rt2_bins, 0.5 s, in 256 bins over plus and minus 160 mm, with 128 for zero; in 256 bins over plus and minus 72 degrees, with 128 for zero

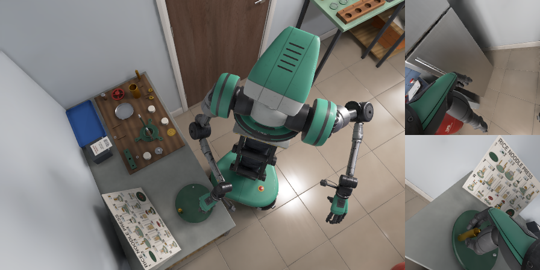R 435 -147 81, 0 -2 -100, 78 -62 1, 18, tips 14 29 124, 24 60 125, 6 64 125, -10 43 56, -22 42 51. L 234 441 119, -1 0 -100, -98 -17 1, 96, tips 15 12 123, 21 -106 124, 4 -106 125, -13 -107 122, -28 -104 102. Base. Camera 619 -23 1609, -35 -18 -92, -35 94 -5

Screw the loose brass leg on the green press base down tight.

0 127 127 128 129 129 229 194 128 127 128 128 131 128 128 128 128 128 127 130 128 128 129 128 128 128 128 128 128 0 128 128 128 128 128 128 128 128 128 128 128 128 128 128 128 128 128 128
